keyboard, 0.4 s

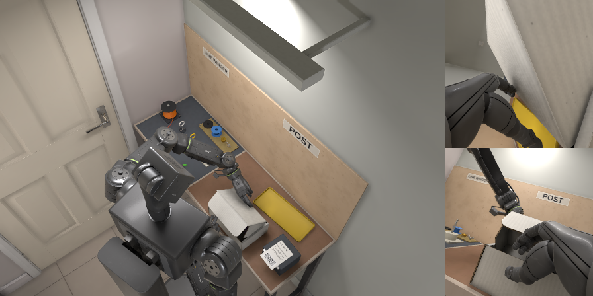R -64 1550 746, 17 60 78, 54 -72 43, 28, tips 13 19 105, 20 60 105, 6 60 105, -8 33 55, -18 33 50. L 94 1543 858, 46 89 -4, -25 17 95, 81, tips 13 8 104, 12 -89 104, 4 -85 106, -8 -33 56, -18 -33 50. Base. Camera 1644, -1 81 59, 100 1 0

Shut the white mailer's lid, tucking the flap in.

R> r45 w1 i1 l1 middle -1 1 0 L> x14 index 0 3 0
